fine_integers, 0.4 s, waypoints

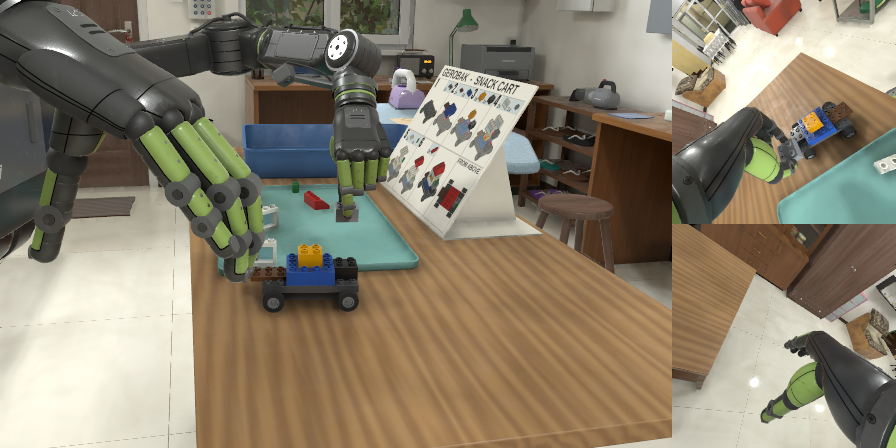R 402 -424 1046, 1 0 -100, 100 0 1, 96, tips 15 -12 123, 21 106 124, 4 106 125, -13 107 122, -28 104 102. L 509 107 919, 0 0 -100, -13 99 0, 16, tips 15 -24 124, 15 -65 126, 7 -45 63, -10 -43 56, -22 -42 51. Base. Camera 528 -783 1180, -4 95 -31, 100 4 2
40229,-42358,104600,22155,22173,79,9600,1498,-1204,12306,2111,10564,12424,396,10632,12533,-1253,10667,12163,-2814,10435,10223,50873,10698,91911,2027,-31309,-21,1582,1532,-2383,12401,1491,-6474,12556,674,-4455,6292,-990,-4316,5582,-2198,-4197,5115,0,0,0

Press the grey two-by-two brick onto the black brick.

40222,-42347,104573,22153,22173,75,9600,1492,-1200,12307,2112,10562,12425,393,10631,12533,-1256,10665,12164,-2816,10434,10224,50980,6089,90705,2042,-31321,40,47,1692,-4094,11940,1763,-4732,12034,671,-4460,6288,-1001,-4255,5597,-2148,-4157,5120,3,1,-3
